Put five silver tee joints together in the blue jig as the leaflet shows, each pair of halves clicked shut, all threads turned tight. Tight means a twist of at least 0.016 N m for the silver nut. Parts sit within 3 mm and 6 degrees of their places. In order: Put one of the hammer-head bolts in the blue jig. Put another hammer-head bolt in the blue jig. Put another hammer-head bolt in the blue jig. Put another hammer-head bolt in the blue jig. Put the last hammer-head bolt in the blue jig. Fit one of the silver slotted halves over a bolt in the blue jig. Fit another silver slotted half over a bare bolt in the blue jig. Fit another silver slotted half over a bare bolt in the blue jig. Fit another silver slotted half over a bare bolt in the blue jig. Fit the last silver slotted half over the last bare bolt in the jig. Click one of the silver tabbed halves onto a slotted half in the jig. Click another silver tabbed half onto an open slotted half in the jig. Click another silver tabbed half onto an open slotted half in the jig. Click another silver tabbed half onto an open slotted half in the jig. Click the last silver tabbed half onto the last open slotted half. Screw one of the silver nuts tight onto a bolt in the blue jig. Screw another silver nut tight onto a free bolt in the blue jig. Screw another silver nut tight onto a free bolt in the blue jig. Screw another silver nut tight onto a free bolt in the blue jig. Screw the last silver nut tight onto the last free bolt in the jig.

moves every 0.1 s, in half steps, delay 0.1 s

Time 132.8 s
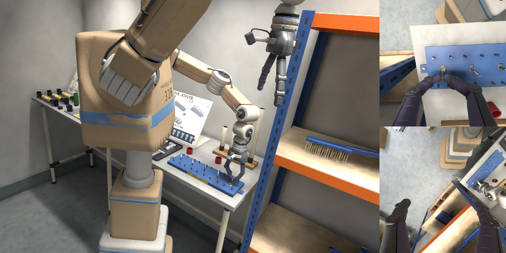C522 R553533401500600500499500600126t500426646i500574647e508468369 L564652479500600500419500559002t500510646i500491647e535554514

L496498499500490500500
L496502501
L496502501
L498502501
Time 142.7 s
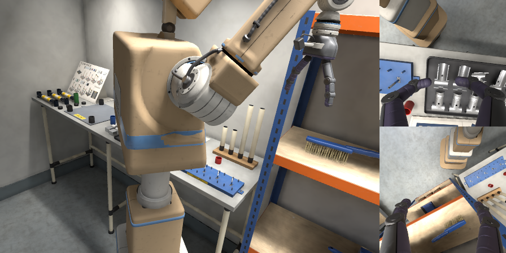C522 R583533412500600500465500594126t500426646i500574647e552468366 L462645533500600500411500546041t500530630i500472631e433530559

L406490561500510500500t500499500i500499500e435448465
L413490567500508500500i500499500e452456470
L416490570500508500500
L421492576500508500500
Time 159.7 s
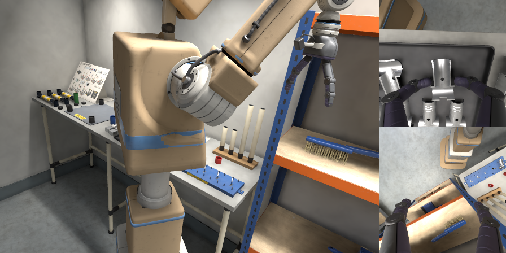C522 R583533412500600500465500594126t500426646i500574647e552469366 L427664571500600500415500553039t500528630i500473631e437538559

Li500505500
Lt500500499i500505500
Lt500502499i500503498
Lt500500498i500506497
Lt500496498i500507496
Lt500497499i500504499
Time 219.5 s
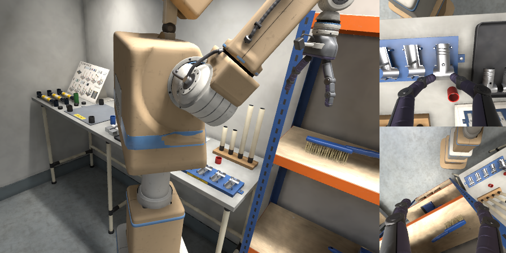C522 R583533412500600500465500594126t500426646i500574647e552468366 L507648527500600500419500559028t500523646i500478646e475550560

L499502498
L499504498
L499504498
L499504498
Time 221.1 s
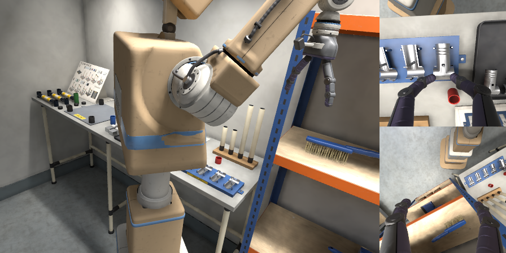C522 R583533412500600500465500594126t500426646i500574647e552468366 L507650527500600500419500559028t500523646i500478646e475552560

L499502498
hold
L499496498
hold
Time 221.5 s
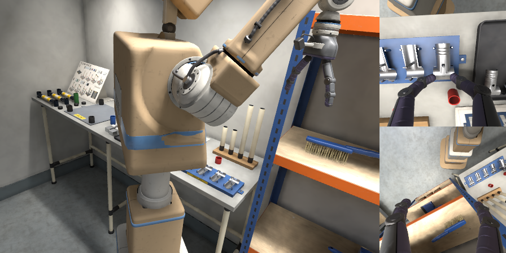C522 R583533412500600500465500594126t500426646i500574647e552468366 L507651527500600500419500559028t500523646i500478646e475552559

hold
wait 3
L499498498
L499502498
L499508498
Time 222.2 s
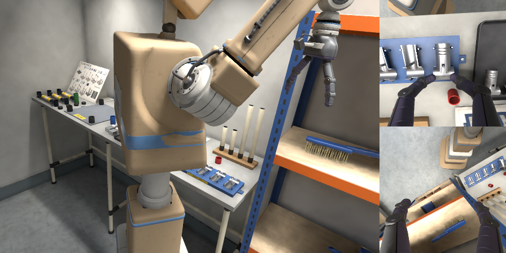C522 R583533412500600500465500594126t500426646i500574647e552468366 L507651527500600500419500559028t500523646i500478646e475552559

L499510498
L499510498500502500500
L497512497
L497512497
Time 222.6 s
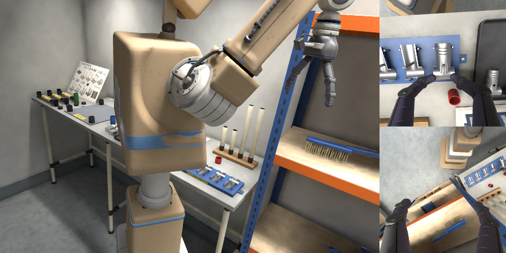C522 R583533412500600500465500594126t500426646i500574647e552468367 L507651527500600500420500559028t500524645i500479645e475552559

L497514497500500500500
hold
hold
L496502499t500486495i500518493
L496492499t500494498i500508497
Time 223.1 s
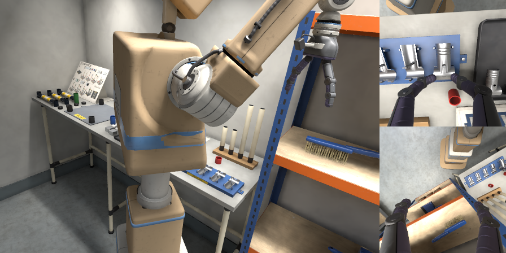C522 R583534412500600500465500594126t500426646i500574647e552469367 L507651527500600500419500559028t500524645i500479645e475552559

L496490499t500504500i500495500
Lt500509501i500489501
Lt500510501i500487502
L499494496t500506500i500491501
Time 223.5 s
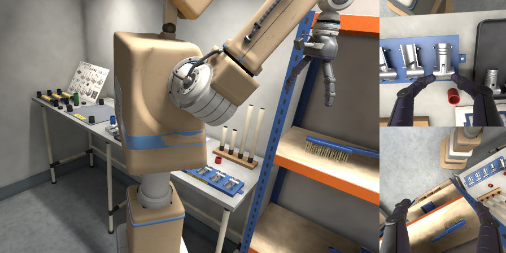C522 R583533412500600500465500594126t500426646i500574647e552468366 L507650527500600500420500559039t500529646i500473646e475552560

Lt500502500i500497500
hold
hold
hold
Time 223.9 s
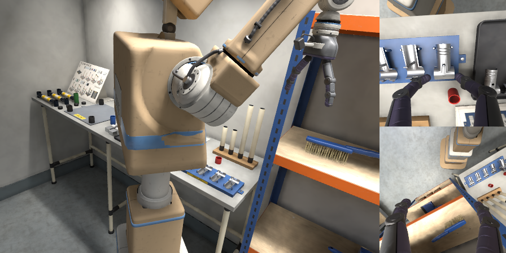C522 R583533412500600500465500594126t500426646i500574647e552468366 L507650527500600500420500559049t500533646i500468646e475552560

hold
L497498497
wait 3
L499492498t500498500i500502500
L499484498t500493498i500510498
L498466499t500497500i500503500
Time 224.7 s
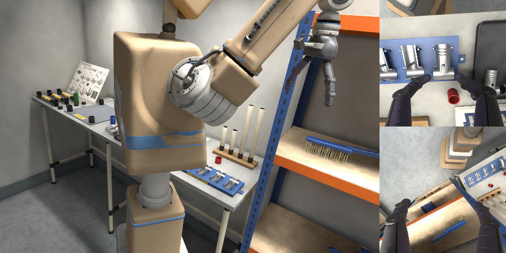C522 R583533412500600500465500594126t500426646i500574647e552468366 L507649527500600500420500559047t500532646i500469646e474551560

L492452506t500491498i500512497
L473460530t500498500i500503500
L449474556500502500500t500501501i500498501
L437490572i500494502
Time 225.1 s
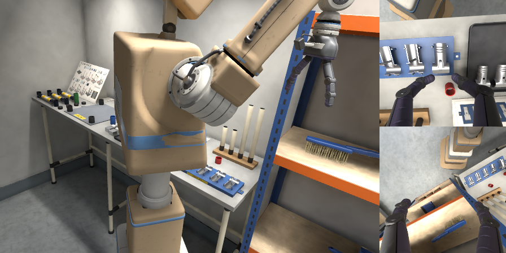C522 R583533412500600500465500594126t500426646i500574647e552468366 L503642532500600500420500560031t500525645i500478645e465545563

L428500580
L430502580
L428500582
L430498580500498500500
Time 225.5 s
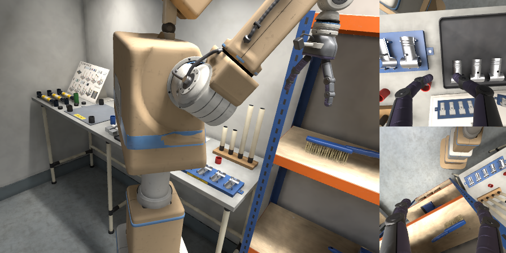C522 R583533412500600500465500594126t500426646i500574647e552469366 L488642550500600500420500560040t500529646i500472646e446536562

L428498580
L426500581
L429500578
L427496577
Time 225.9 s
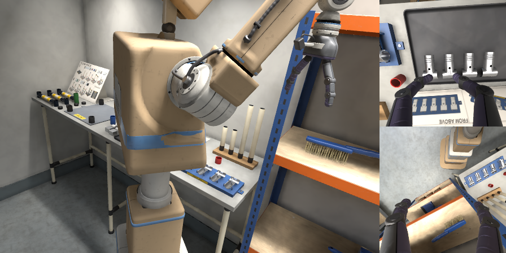C522 R583533412500600500465500594126t500426646i500574647e552469366 L473643568500600499420500560040t500529646i500472646e437530560

L427494575
L426500573
L429510568
L446526552
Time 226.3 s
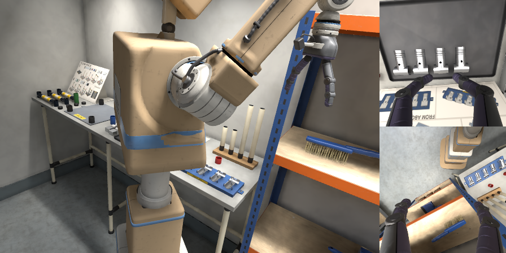C522 R583533412500600500465500594126t500426646i500574647e552469366 L457643585500600499420500560040t500529646i500472646e435529559

L469538529
L487534511
L496522501
hold
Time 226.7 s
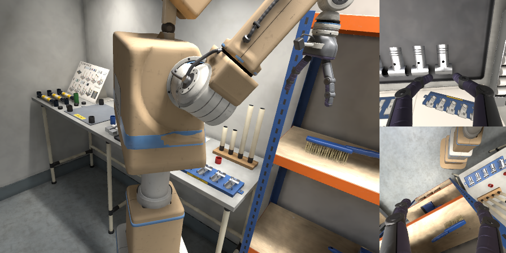C522 R583533412500600500465500594126t500426646i500574647e552469366 L451651591500600499420500560040t500529646i500472646e439534561

L499500498
hold
hold
L501506498
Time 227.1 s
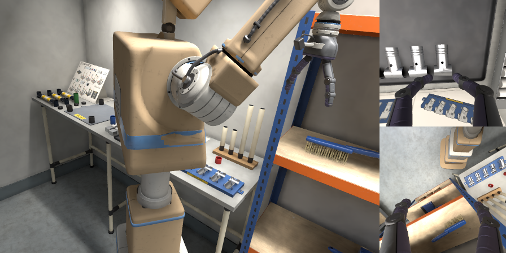C522 R583533412500600500465500594126t500426646i500574647e552469366 L451652591500600500420500560040t500529646i500472646e439535561

L500516500500498500500
L498520499
L498520499
L499514498
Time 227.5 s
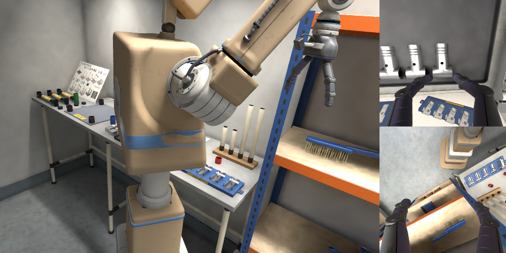C522 R583533412500600500465500594126t500426646i500574647e552469366 L451656592500600499419500559040t500529646i500472646e442539561

L499508496
L499502498
hold
hold
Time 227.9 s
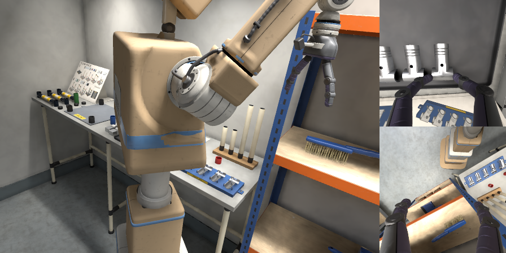C522 R583533412500600500465500594126t500426646i500574647e552469366 L451658592500600500419500559040t500529646i500472646e443540561

Lt500495500
hold
Lt500499500i500501500
Lt500496498i500510498
hold
Lt500494498
L498496499t500495499i500508498
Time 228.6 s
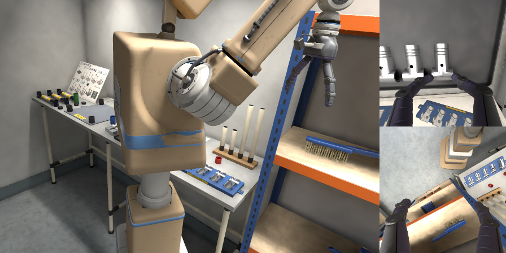C522 R583533412500600500465500594126t500426646i500574647e552469366 L451658592500600500419500559032t500524645i500476646e443540561

L498496499t500495499i500507498
L499494498t500495499i500508498
Lt500494499i500509498
Lt500493498i500511497
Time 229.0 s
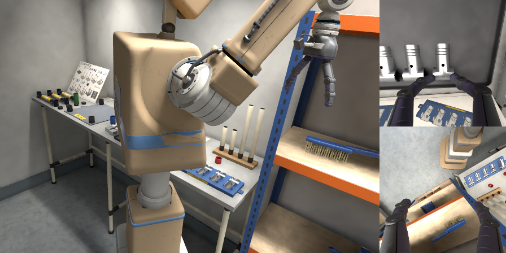C522 R583533412500600500465500594126t500426646i500574647e552469366 L451657592500600500419500559029t500523645i500478645e442539561

Li500512497
Lt500492497i500513496
L499494498t500491497i500514495
L499484498t500490497i500515495
L499468498t500489496i500517494
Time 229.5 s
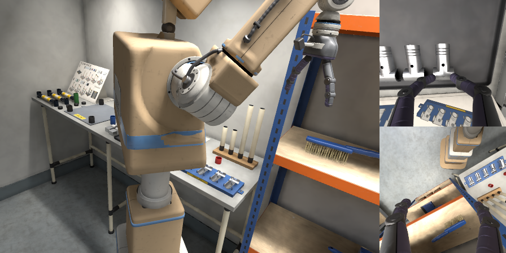C522 R583533412500600500465500594126t500426646i500574647e552469366 L451657592500600500419500559028t500523645i500478646e442538561

L499450496
L505434491t500487496i500519493
L523428471t500486495i500520492
L543434450500498500500
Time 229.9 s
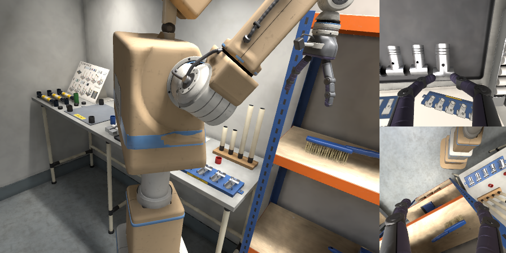C522 R583533412500600500465500594126t500426646i500574647e552469366 L452646591500600500419500559028t500523645i500478646e435529559

L560458434
L571482424
L571500422
L574508419
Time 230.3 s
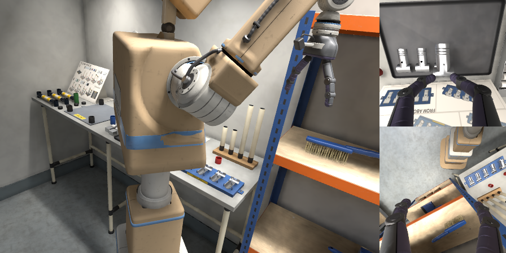C522 R583533412500600500465500594126t500426646i500574647e552469366 L465639576500600501419499558028t500523645i500478646e434528559

L574506419
L576504419
L575500423500502500500
L576498421
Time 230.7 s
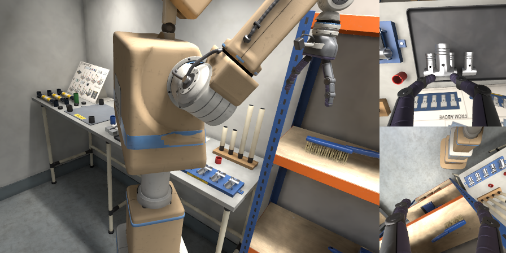C522 R583533412500600500465500594126t500426646i500574647e552469366 L482641560500600501419500558028t500523645i500478646e443535562

L576498419
L576496421e581542506
L574492421e591538500
L574490419500502500500
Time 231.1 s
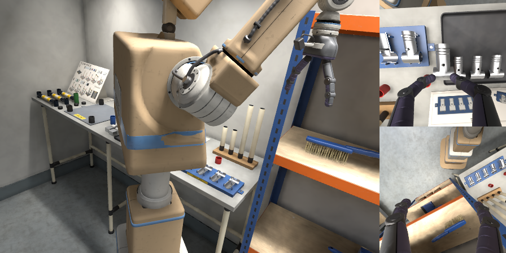C522 R583533412500600500465500594126t500426646i500574647e552469366 L499640543500600500419500559028t500523645i500478646e460544563

L570488420
L569484415e612516479
L567488417e618500472
L560498427e612492465
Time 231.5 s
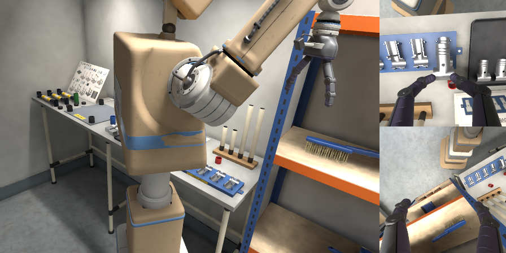C522 R583533412500600500465500594126t500426646i500574647e552468366 L514638525500600500420500560028t500523645i500478646e484548558

L537520450e571506470
L518534472e536520477
L505534489e512522487
L499522498
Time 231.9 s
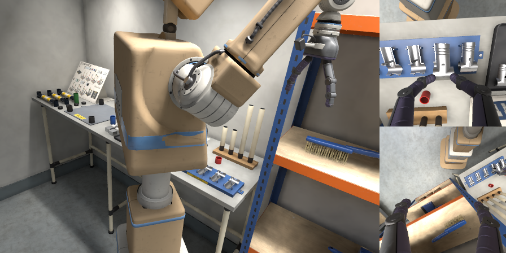C522 R583534412500600500465500594126t500426646i500574647e552468366 L522644516500600500420499559028t500523645i500478646e494550554

hold
L499500498
hold
hold
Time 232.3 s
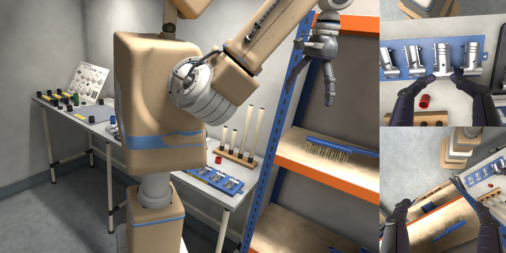C522 R583533412500600500465500594126t500426646i500574647e552468366 L522646516500600500420500559028t500523645i500478646e493551553

hold
L499498498
L501500496
L502498494
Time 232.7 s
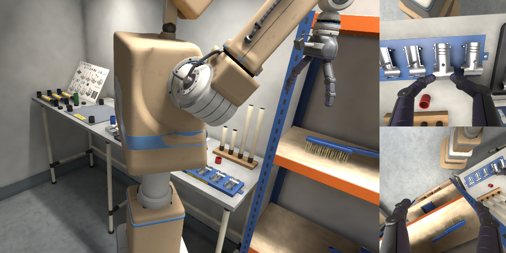C522 R583533412500600500465500594126t500426646i500574647e552468366 L522646516500600500420500559028t500523645i500478646e493552553

L502498494
hold
L499502498
hold
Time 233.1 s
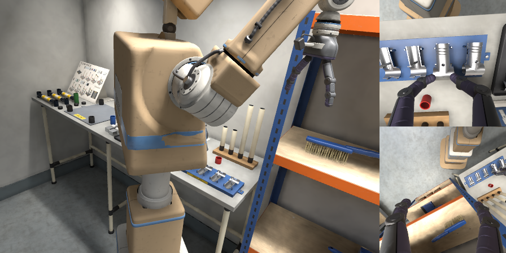C522 R583533412500600500465500594126t500426646i500574647e552468366 L522647516500600500420500559028t500523645i500478646e494552553

L499502498
L499502498
hold
L499500498
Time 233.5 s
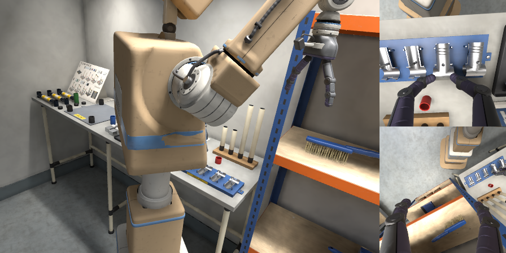C522 R583533412500600500465500594126t500426646i500574647e552468366 L522648516500600500420500559028t500523645i500478646e494552553

L499500498
L497500497
L498500499
L498502499
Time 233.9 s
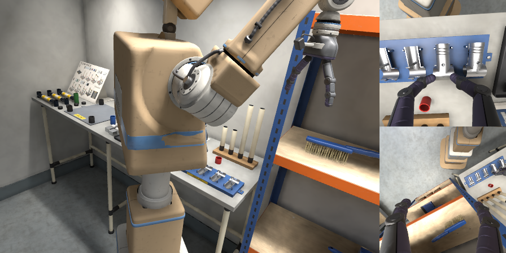C522 R583533412500600500465500594126t500426646i500574647e552468366 L522649516500600500420500559028t500523645i500478646e494553552

L499504498
L499504498
L499504498
L499504498
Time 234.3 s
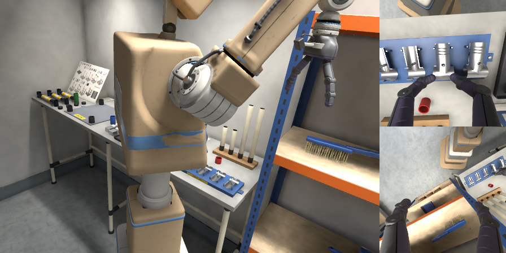C522 R583533412500600500465500594126t500426646i500574647e552468366 L522650516500600500420500559028t500523645i500478646e494554552

L499504496
L499494498
hold
hold
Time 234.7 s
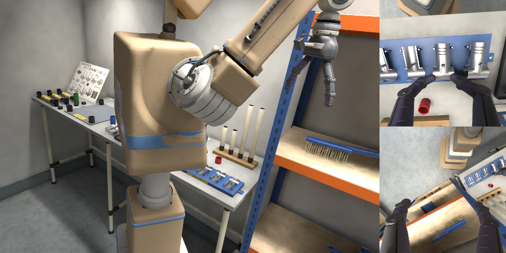C522 R583533412500600500465500594126t500426646i500574647e552468366 L522650516500600500420500559028t500523645i500478646e494554552

hold
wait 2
L499500498
L499504498
L499508498
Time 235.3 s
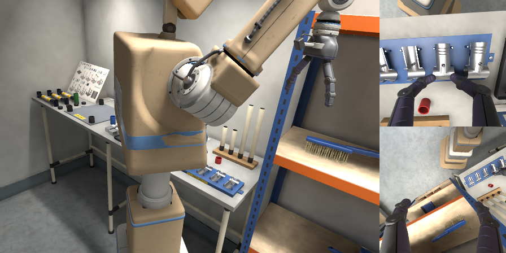C522 R583533412500600500465500594126t500426646i500574647e552468366 L522651516500600500420500559028t500523645i500478646e494554552

L499512498
L497512497
L497512497
L496514499
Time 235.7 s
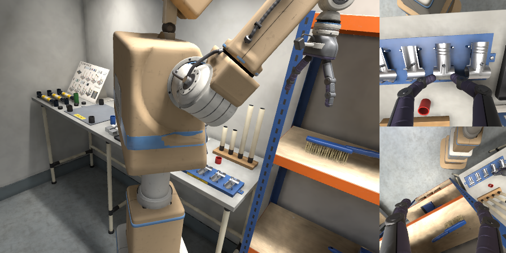C522 R583533412500600500465500594126t500426646i500574647e552468366 L523651516500600500420500559029t500524645i500479645e494555552

hold
hold
hold
L496502499t500486496i500518494
L496494499t500493498i500509498
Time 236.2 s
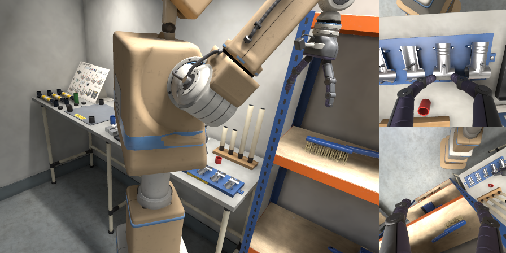C522 R583534412500600500465500594126t500426646i500574647e552469367 L523651516500600500420500559029t500524645i500479645e494555552

L496492499t500504501i500496501
Lt500509501i500490501
Lt500510501i500488501
L499494496i500491501
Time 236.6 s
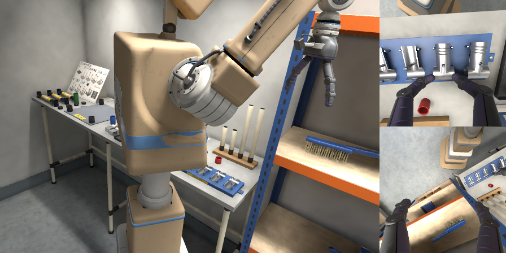C522 R583533412500600500465500594126t500426646i500574647e552468366 L522651516500600500420500559043t500531646i500472646e494554552

Lt500502500
Li500499500
hold
hold
L497492497t500498500i500503500
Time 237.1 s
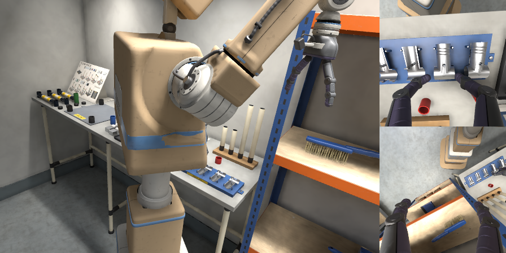C522 R583533412500600500465500594126t500426646i500574647e552468366 L522650516500600500420500559049t500533646i500468647e494554552

L496484499t500492499i500511498
L498468499t500497500i500504500
L495456505t500491498i500512497
L477460525t500501500i500497501
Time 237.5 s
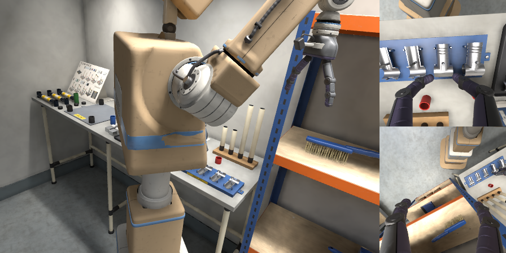C522 R583533412500600500465500594126t500426646i500574647e552468366 L522645516500600500420500559036t500527646i500475646e493551554

L456472548500502500500i500497501
L441488564500504500500t500504501
L433500571
L430502574
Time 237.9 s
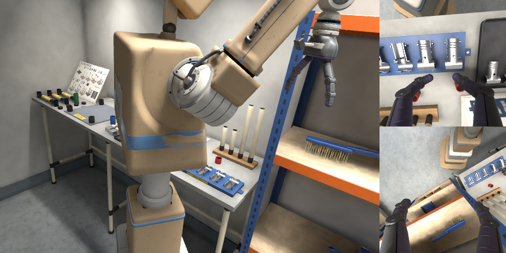C522 R583533412500600500465500594126t500426646i500574647e552468366 L510642529500600500421500561040t500529646i500472647e476546561

L432500573
L432500573500498500500
L432498573
L433498571500498500500
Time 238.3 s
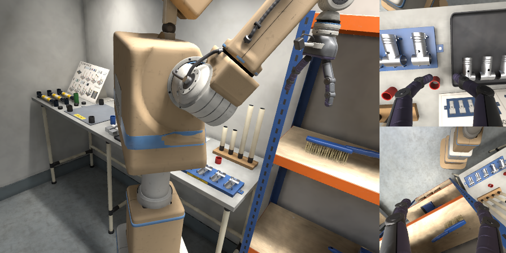C522 R583533412500600500465500594126t500426646i500574647e552469366 L496642546500600500420500560040t500529646i500472647e456540563

L432500573502496501500
L432500574
L434498573
L433496571500500500500
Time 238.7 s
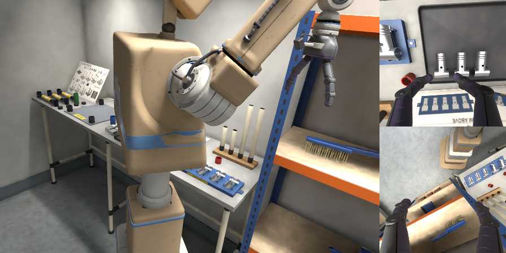C522 R583533412500600500465500594126t500426646i500574647e552469366 L482643562500600500419500559040t500529646i500472647e443534562

L431494570
L433500569
L439510562
L454526545
